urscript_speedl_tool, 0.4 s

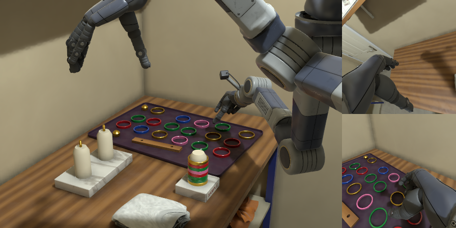R 156 603 1380, -55 82 16, 17 -7 98, 44, tips 15 6 125, 16 87 125, 6 44 74, -10 40 66, -22 39 59. L -105 213 718, 0 100 0, 100 0 1, 96, tips 15 12 123, 21 -106 124, 4 -106 125, -13 -107 122, -28 -104 102. Base. Camera 721, 0 40 92, 100 1 0

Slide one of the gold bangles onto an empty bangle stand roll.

speedl(in_tool([-0.119, 0.046, 0.036, -0.18, 0.13, 0.54]), a=5) # right
rq_move(137) # right
set_thumb([0.000, 0.000, 0.000]) # right
set_index([0.000, 0.000, 0.000]) # right
set_middle([0.000, 0.000, 0.000]) # right
set_ring([0.000, 0.000, 0.000]) # right
set_little([0.000, 0.000, 0.000]) # right
speedl(in_tool([0.000, 0.000, 0.000, 0.00, 0.00, 0.00]), a=5) # left
rq_move(0) # left
set_thumb([0.000, 0.000, 0.000]) # left
set_index([0.000, 0.000, 0.000]) # left
set_middle([0.000, 0.000, 0.000]) # left
set_ring([0.000, 0.000, 0.000]) # left
set_little([0.000, 0.000, 0.000]) # left
set_base([0.000, 0.000, 0.000])
